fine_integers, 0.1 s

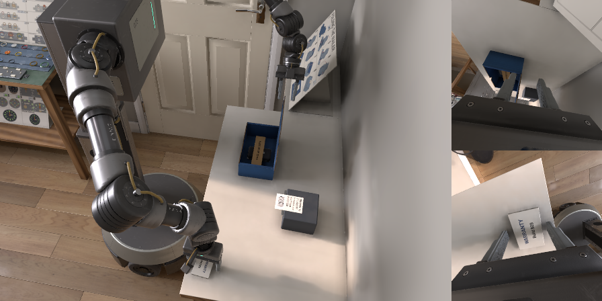R 395 -489 15, 0 0 -100, -99 11 0, 78. L 597 189 145, -2 -57 -82, 100 -2 0, 44. Base. Camera 542 -981 1156, -10 64 -76, 99 16 0
39459,-48882,1465,-20938,23418,6,7828,59665,18929,14511,18975,18530,-6034,4414,0,0,0

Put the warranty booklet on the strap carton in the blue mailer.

39454,-48879,1447,-20934,23422,2,4828,59646,18923,14520,18975,18529,-6035,4413,6,-2,3
